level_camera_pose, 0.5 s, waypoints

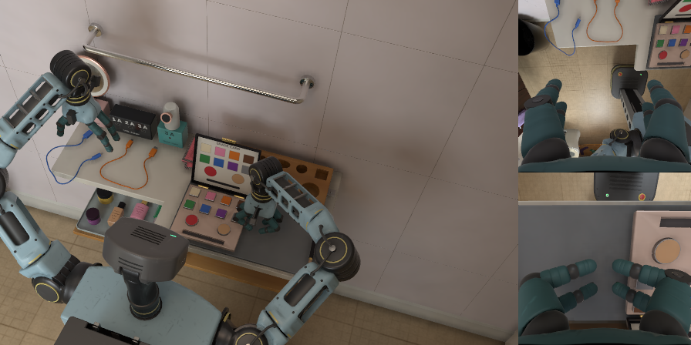R 77 1491 877, -5 98 -18, -96 0 27, 17, tips 19 -16 109, 19 16 109, -19 18 112, -19 -17 111. L -354 1204 963, 0 100 0, 95 0 -32, 112, tips 19 66 131, 19 -66 131, -19 -66 131, -19 66 131. Base. Camera 1525, 5 81 58, 100 -6 0
R519873469495598482404500527017t500500500i500500500m500500500r500500500 L411801491500600500595500468112t500500500i500500500m500500500r500500500 B500500500

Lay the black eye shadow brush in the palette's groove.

R559875459500600499403500523019t500499500i500502500m500501497r500499499 L412801490500600500595500468112
